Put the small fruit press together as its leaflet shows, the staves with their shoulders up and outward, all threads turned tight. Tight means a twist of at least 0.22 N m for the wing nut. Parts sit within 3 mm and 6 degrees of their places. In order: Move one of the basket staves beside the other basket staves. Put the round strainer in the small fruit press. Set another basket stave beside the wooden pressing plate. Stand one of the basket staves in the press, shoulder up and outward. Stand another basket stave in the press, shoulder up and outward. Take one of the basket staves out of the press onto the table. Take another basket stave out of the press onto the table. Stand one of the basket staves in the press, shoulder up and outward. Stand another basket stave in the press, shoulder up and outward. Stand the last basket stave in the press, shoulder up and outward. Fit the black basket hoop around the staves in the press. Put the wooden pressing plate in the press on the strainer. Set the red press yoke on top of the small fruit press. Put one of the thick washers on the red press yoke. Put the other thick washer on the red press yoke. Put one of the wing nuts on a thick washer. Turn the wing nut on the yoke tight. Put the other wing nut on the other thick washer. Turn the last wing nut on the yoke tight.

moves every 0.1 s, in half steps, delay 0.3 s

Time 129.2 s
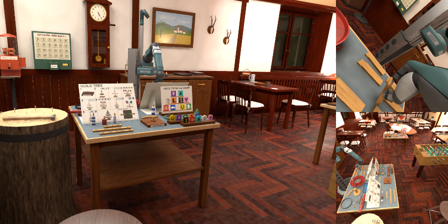C515 R477611856515599509451500587011t515528624i515564626m506544571e468497890

R509450487497484486500t502512497i501491498m500500498
R517446476494468474500t502513497i501490498m500500497
R523454466489454465500t502514497i501488497m500500497
R528460462488448461500t501512497i501488497m500500497
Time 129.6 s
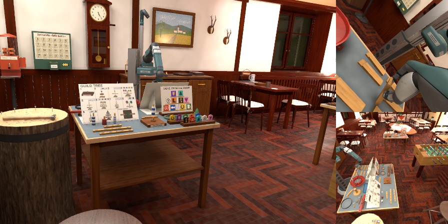C515 R477607855518598508448502585011t515528625i515565626m506544571e467493892

R530460461487444464500t501511497m500500497
R532458460488444466500i502488497m500500497
R532460460487442469500
R532460460485440470500m500501497
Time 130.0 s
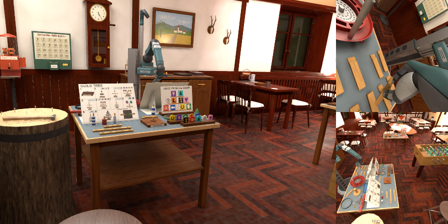C515 R483598848539592512426524562010t516529625i515565626m507544567e467486895

R532460462484440472500
R535460463483440475500
R535462463485440478500
R536462464484438481500
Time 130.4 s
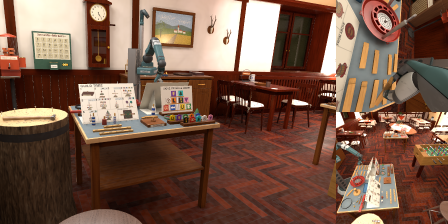C515 R491588840552582524415547523010t516529624i515565626m507544564e467483897

R536462464484438481500
R539460465483438484500
R540460467482436486500
R541460466481436489500
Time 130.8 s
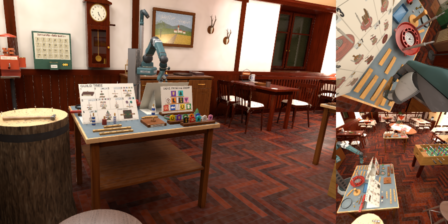C515 R500580833550577539423560478011t516529624i515565626m507545563e469482899

R542460468481436489500
R543460470480436492500
R544460472479438495500t500511497
R547460473480438496500
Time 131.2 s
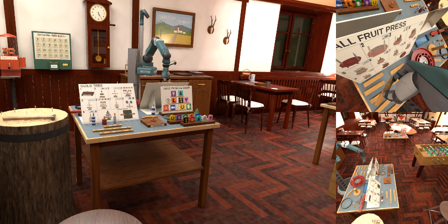C515 R508571826536579550450562439011t516529624i515565626m507545563e471483899

R548460474479436497500t501512497i502487497
R548462476478436500500t501512497
R548460479479438502500
R548460479477438503500t501514496i502485495
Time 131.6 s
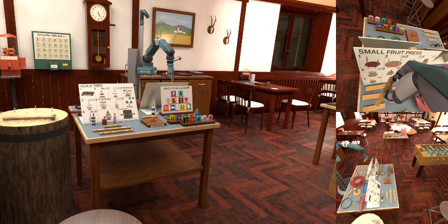C515 R517563820515585550488552416011t515529624i515565626m507545563e475485899

R548462481475438503500t501516496i502483495
R548462481474438506500t502518495i503481494
R549462482475438508500t502520494i503480493
R549460482473440509500t502522493i504478492
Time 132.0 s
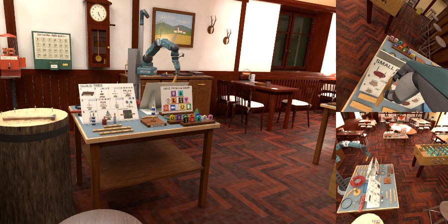C515 R526555815493593537529537412010t515529624i515565626m507545563e479488900

R550462484471440510500
R549462487470442511500
R549462487469442513500
R546464489469446513500
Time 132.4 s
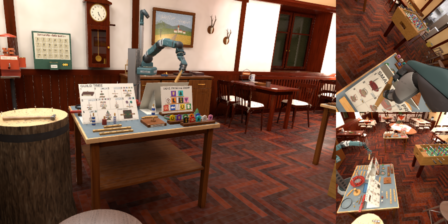C515 R536546810476597510565524428010t515529625i515564626m507545563e484490900

R541470489472452511500
R526480494482470509500
hold
Rt502516495i501484495
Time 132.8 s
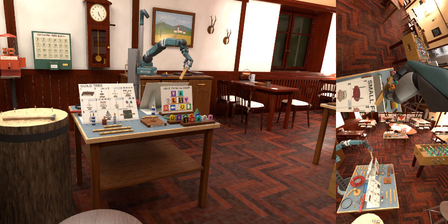C515 R546538806470593477588518456010t515529625i516564626m507545563e487491902

Rt502511497i501489497
R503500501i501489497
B500500506
Rt501512497 B500500518
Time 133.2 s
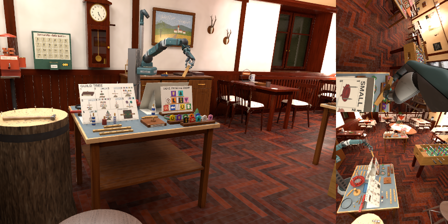C515 R548537805470590469591518463010t515529625i515564626m507545563e488491903

B500500533
R502500504 B500500545
R502500504 B500500556
R501498502 B500500564
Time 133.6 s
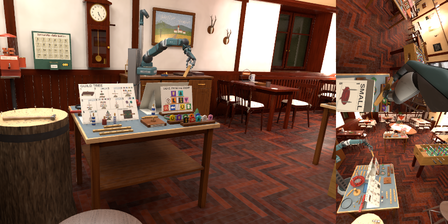C515 R554537810471590468593518466011t516529625i515564626m507545563e491491905

R501498502 B500500571
B500500574
B500500576
B500500574
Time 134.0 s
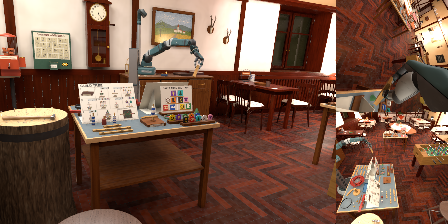C515 R580537834477590464597518483011t516529625i515564626m507545563e502491918

B500500570
B500500564
B500500555
B500500545
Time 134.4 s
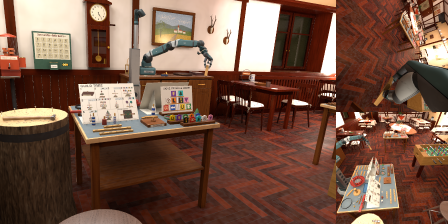C515 R606537871486590460598518505011t516529625i515564626m507545563e511491935

R499500498 B500500533
B500500520
R499500498
R499500498 B497500500
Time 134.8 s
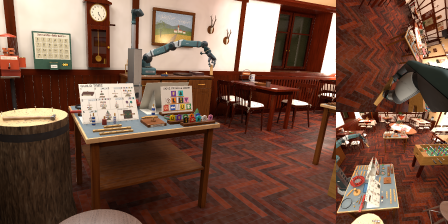C515 R619537899492590458596518520011t516529625i515564626m507545563e515491947

B491500499
B485500500
B480500500
B475500500
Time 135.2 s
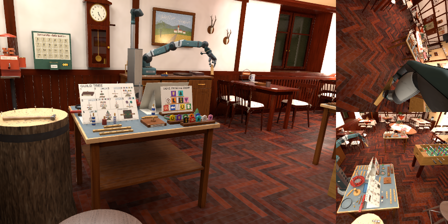C515 R620537903493590458596518522011t516529625i515564626m507545563e514491947

B470500500
B464500500
B459500500
B455500500
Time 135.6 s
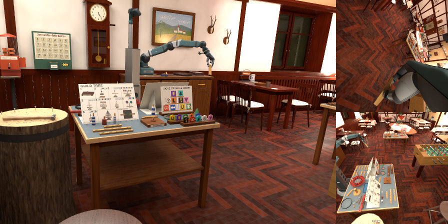C515 R612537899493590458596518522011t516529625i515564626m507545563e504491942

B452500500
B447500500
B443500501
B439500501
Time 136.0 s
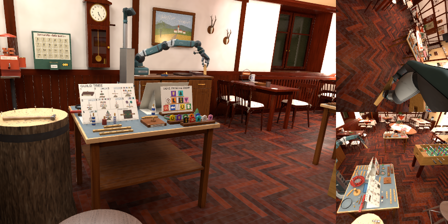C515 R596537890493590458596518522011t516529625i515564626m507545563e488491933

B436500500
B433500500
B431500501
B429500501
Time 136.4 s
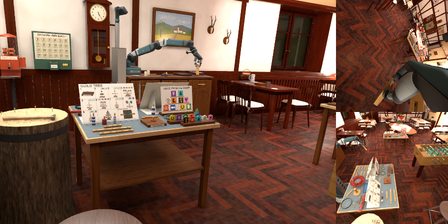C515 R573537879493590458596518523011t516529625i515564626m507545563e465491921

B427500500
B426500500
B426500501
B425500501
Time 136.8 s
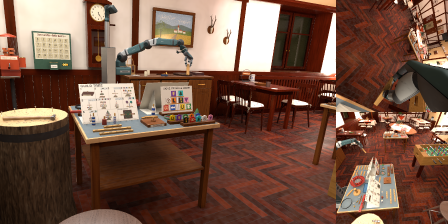C515 R547537865493590458596518523011t516529625i515564626m507545563e438491907

B425500500
B425500500
B426500501
Rt500512497 B427500501
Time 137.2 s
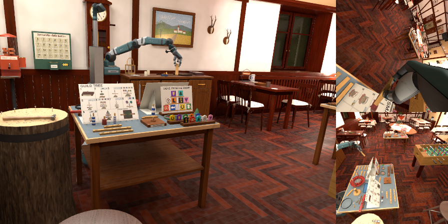C515 R519537850493590458596518523011t516529625i515564626m507545563e409491892

B429500500
B432500500
B434500501
B437500501
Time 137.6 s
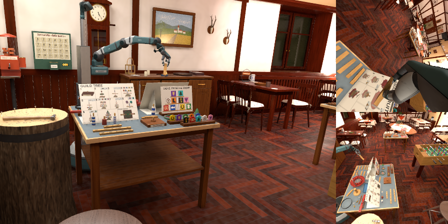C515 R491537835493590458596518523011t515529625i515564626m507545563e382491877

B439500500
B443500500
B447500500
B451500500
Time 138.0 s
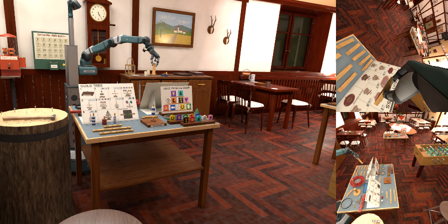C515 R466537822494590458596518523011t515529625i515564626m507545563e357491864

B456500500
B461500501
B465500501
B469500500
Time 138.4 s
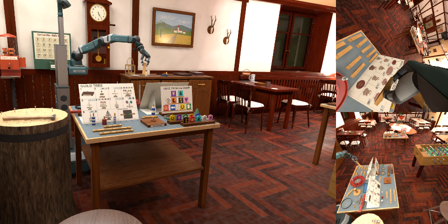C515 R446537811494590458596518523011t515529625i515564626m507545563e338491854

B475500500
B481500500
R503500501 B486500500
B492500500
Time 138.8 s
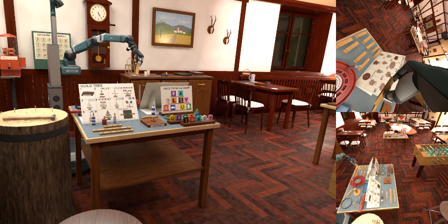C515 R433537805494590458596518523011t515529625i515564626m507545563e327491848

hold
hold
hold
hold
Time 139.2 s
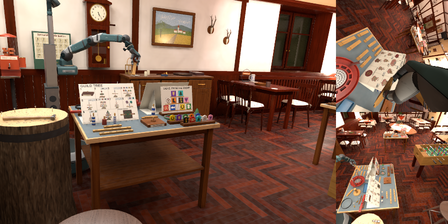C515 R429536802494590458596518523011t515529625i515564626m507545563e323491846

R498504501
R495530509
R489556519502500499500
R486570525502502499500
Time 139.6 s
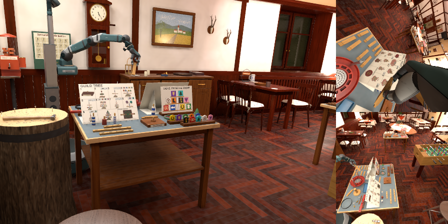C515 R429537802494590458596518523011t515529625i515564626m507545563e323491846

R486574525503502501500t501514496i502487496
R487576524503500501500t501512497i501489497
R487578524
R486576525502502499500
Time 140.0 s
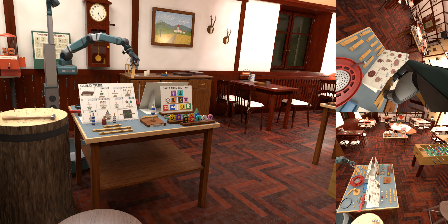C515 R427549806494591459596517523011t515529625i515564626m507545563e321485848

R484576526504502498500
R486576525503502501500
R486576525503500501500
R486576525
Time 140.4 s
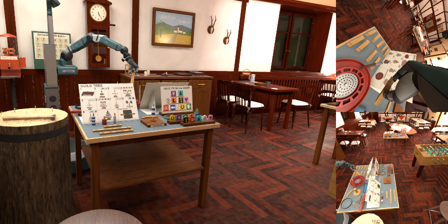C515 R424566811493592461596517522011t515529625i515565626m507545563e321484849

R485576523502502499500
R485576523
R486574522503502501500
R490564516
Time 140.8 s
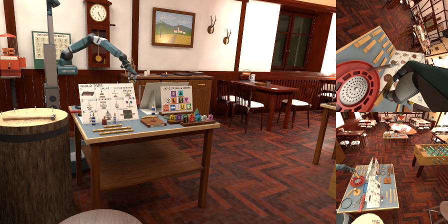C515 R420582816493592462596516522011t515529625i515565626m507545563e323488850

R495554507
R497544499
R500536496499500498500
R501522497
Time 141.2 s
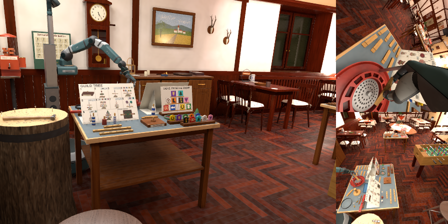C515 R418597820492593464596516522011t515529625i515565626m507545563e326493850

R501506497
R505492484497500499500
R511486468
R512484461496498500500
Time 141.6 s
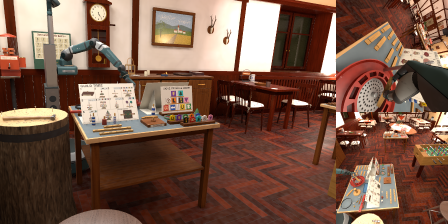C515 R417604819493593464596516521011t515529625i515565626m507545563e327496850

R511484459496498500500
R510486457495500498500
R510490457495500498500
R508492458496498500500
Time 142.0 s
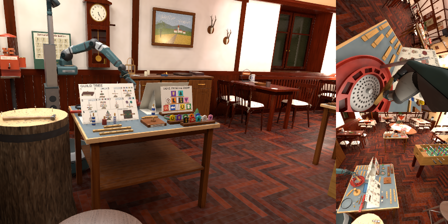C515 R420601813493592461596516522011t515529625i515565626m507545563e327498847

R506490463496498500500
R505476479
R502462495499500498500
R499452498
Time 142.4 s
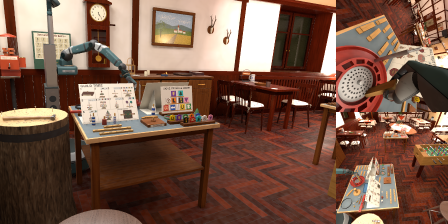C515 R422599804494591458596516522011t515529625i515565626m507545563e327501844

R500450496
R501458493
R499470494
R500480496500500500500
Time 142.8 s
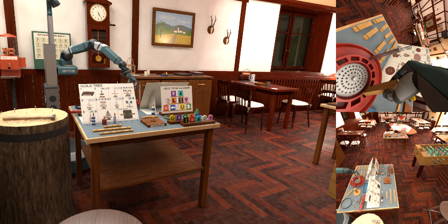C515 R423590802495590457596516522010t515529625i515564626m507545563e325496844

R501488497
R501494497
hold
hold
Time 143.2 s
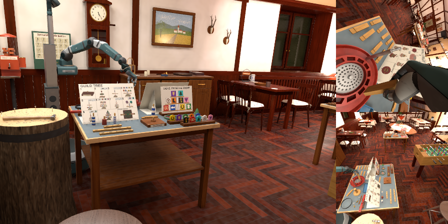C515 R423584801495590457596516521010t515529625i515564626m507545563e324494844

hold
hold
R497512499
R497524499
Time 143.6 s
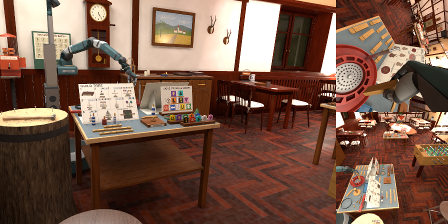C515 R423584801495590457596516521010t515529625i515565626m507545563e324494844

R496530497
R496528497500502500500
R496528497
R496526497
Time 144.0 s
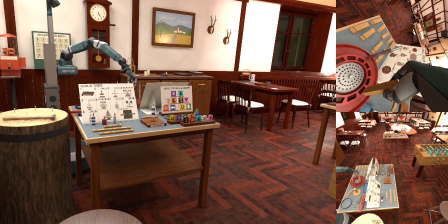C515 R422587801495590457596516521010t515529625i515565626m507545563e325496843

R500518496
R503512496
R501506497
R500502500
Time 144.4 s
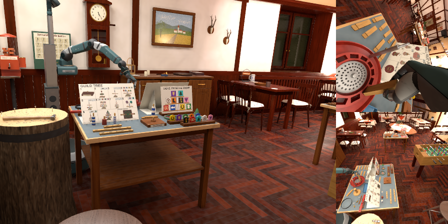C515 R422593800494590457597516521010t515529625i515565626m507545563e326499843

R500500504
R499500507
R498502505
R501504502
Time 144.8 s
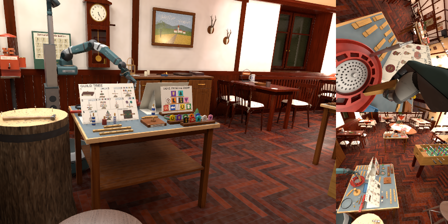C515 R422594799494590457597516521010t515529625i515565626m507545563e326500843

R503502501
R505500502
R505502502500498500500
R503504501
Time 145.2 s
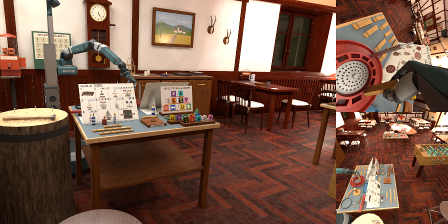C515 R422595800494590457597516521010t515529625i515565626m507545563e326500843

R500504500500500500500
R499504498499500498500
R496504488496500496500
R496504478493498490500
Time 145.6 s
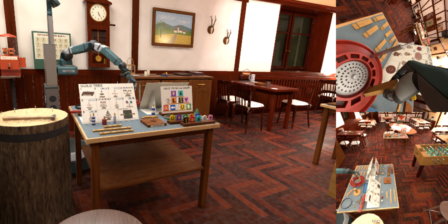C515 R423596800494590457596516521010t515529625i515565626m507545563e326501843

R490506476488498486500
R488506479487498482500
R488504486490498485500
R491502491494500492500
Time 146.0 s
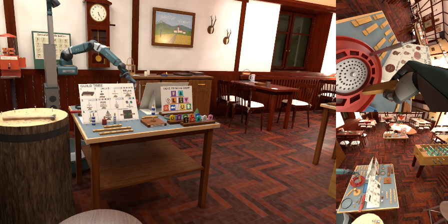C515 R422597797499589454597512521010t515529625i515565626m507545563e325500842

R495502494496500496500
hold
R499500498499500498500
R499500498
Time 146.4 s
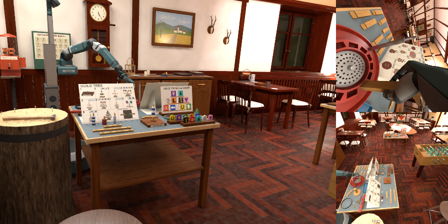C515 R421597794507585448598505522010t515529625i515565626m507545563e324497841

hold
Rt499511497i502488497
hold
hold
